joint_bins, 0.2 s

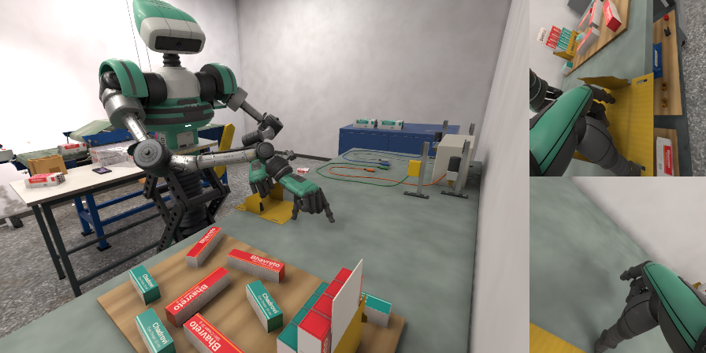R joints 47 8 -49 68 2 -58 45, 645 -27 24, 22 -3 -98, 97 6 22, 72, tips 15 -12 123, 16 105 124, 6 44 74, -10 40 66, -22 39 60. L joints 41 34 -67 111 26 -60 11, 439 5 11, 23 14 -96, -57 82 -2, 73, tips 14 14 121, 15 -105 124, 6 -43 74, -10 -40 66, -21 -39 60. Torso joints 332. Base. Camera 965 -585 376, -62 71 -33, 76 64 -5

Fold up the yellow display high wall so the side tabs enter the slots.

126 129 128 131 127 127 129 190 128 128 128 128 128 128 128 128 128 128 128 128 128 128 128 128 128 128 128 128 128 128 156 128 128 128 128 128 128 128 128 128 128 128 128 128 128 128 128 128 128 128
